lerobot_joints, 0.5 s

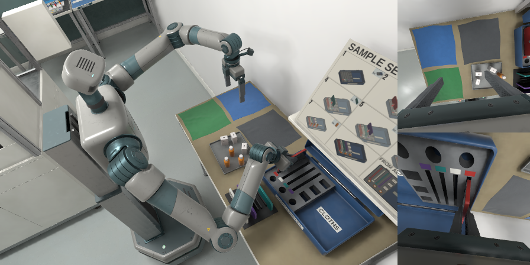R joints 29 39 -21 112 -149 82 27, 709 -341 98, 69 4 -73, -6 100 0, 9. L joints 99 17 -87 87 98 -96 71, 630 29 269, 0 0 -100, 0 -100 0, 128. Torso joints 706. Base. Camera 239 -775 1078, 13 63 -77, 90 -40 -18
{"right_j1.pos": 29.4, "right_j2.pos": 38.6, "right_j3.pos": -20.6, "right_j4.pos": 111.8, "right_j5.pos": -149.2, "right_j6.pos": 81.6, "right_j7.pos": 26.6, "right_grip.pos": 7, "left_j1.pos": 99.3, "left_j2.pos": 17.2, "left_j3.pos": -87.1, "left_j4.pos": 87.1, "left_j5.pos": 98.5, "left_j6.pos": -96.0, "left_j7.pos": 70.7, "left_grip.pos": 100, "t1.pos": 705.6, "forward.pos": 0.0, "left.pos": 0.0, "turn_left.pos": 0.0}

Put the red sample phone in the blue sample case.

{"right_j1.pos": 28.2, "right_j2.pos": 38.4, "right_j3.pos": -20.8, "right_j4.pos": 111.1, "right_j5.pos": -150.0, "right_j6.pos": 79.8, "right_j7.pos": 26.4, "right_grip.pos": 0, "left_j1.pos": 99.3, "left_j2.pos": 17.2, "left_j3.pos": -87.1, "left_j4.pos": 87.1, "left_j5.pos": 98.5, "left_j6.pos": -96.0, "left_j7.pos": 70.7, "left_grip.pos": 100, "t1.pos": 705.6, "forward.pos": 0.1, "left.pos": 0.1, "turn_left.pos": 0.0}
